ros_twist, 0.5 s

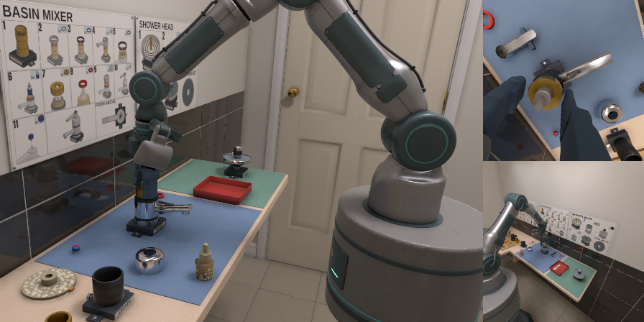R 618 -22 107, 1 0 -100, -51 86 0, 60. Base. Camera 396 845 472, 1 -95 -30, -100 -3 7

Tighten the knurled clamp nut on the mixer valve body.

twist: {linear: {x: -0.028, y: -0.049, z: 0.000}, angular: {x: -0.02, y: -0.01, z: 1.99}}
gripper: {position: 0.060}
cmd_vel: {linear: {x: 0.000, y: 0.000}, angular: {z: 0.000}}
